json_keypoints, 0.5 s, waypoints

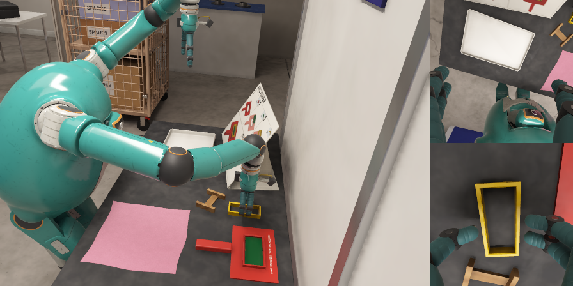R 590 -232 25, 0 0 -100, -27 -96 0, 54, tips 0 -36 133, 12 35 135, -12 35 135. L 422 124 423, 0 0 -100, 0 -100 0, 126, tips 0 75 145, 12 -74 147, -12 -74 147. Base. Camera 304 -1091 773, 17 85 -50, 99 -16 6
{"right": {"points": [589.7, -232.0, 145.1, 599.6, -195.9, 25.2, 579.8, -267.3, 25.0], "thumb": [0.0, -35.9, 133.2], "index": [11.5, 35.2, 134.5], "middle": [-11.5, 35.2, 134.6]}, "left": {"points": [421.7, 124.6, 543.3, 421.9, 51.4, 423.4, 421.5, 197.5, 423.2], "thumb": [0.0, 75.1, 145.4], "index": [11.5, -74.0, 146.6], "middle": [-11.5, -74.0, 146.6]}, "base": [0.0, 0.0, 0.000]}

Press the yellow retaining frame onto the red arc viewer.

{"right": {"points": [588.8, -231.2, 133.1, 597.8, -199.5, 13.2, 580.5, -262.1, 13.0], "thumb": [0.0, -30.9, 129.2], "index": [11.5, 30.2, 130.5], "middle": [-11.5, 30.2, 130.5]}, "left": {"points": [421.5, 124.6, 543.4, 421.7, 51.3, 423.5, 421.4, 197.4, 423.3]}, "base": [-0.2, 0.2, 0.000]}
